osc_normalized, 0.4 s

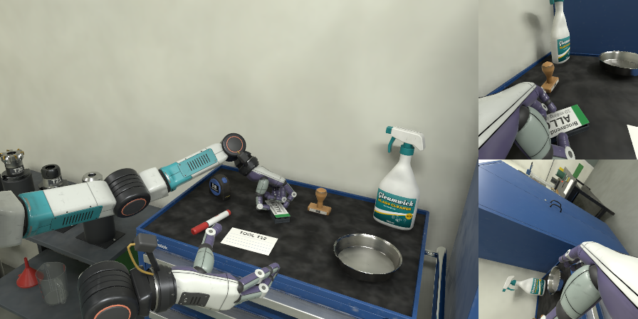R 523 -99 1162, 74 67 9, 65 -66 -38, 93, tips 15 -10 122, 21 103 119, 4 105 123, -13 105 119, -28 101 98. L 760 287 973, -5 -55 -83, -100 9 0, 18, tips 16 -21 105, 17 -74 105, 7 -33 77, -8 -29 70, -18 -31 62. Camera 336 -606 1560, 30 86 -40, 95 -32 2

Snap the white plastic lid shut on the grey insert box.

[0.000, 0.000, 0.000, 0.000, 0.000, 0.000, -1.00, 0.000, 0.000, 0.000, 0.000, 0.000, 0.000, 0.000, 0.000, 0.000, 0.000, 0.000, 0.000, 0.000, 0.000, 0.000, -0.001, 0.006, 0.049, 0.000, 0.000, 0.000, 0.60, 0.000, 0.000, 0.000, -0.006, 0.002, 0.000, 0.000, 0.000, 0.000, 0.000, 0.000, 0.000, 0.000, 0.000, 0.000]
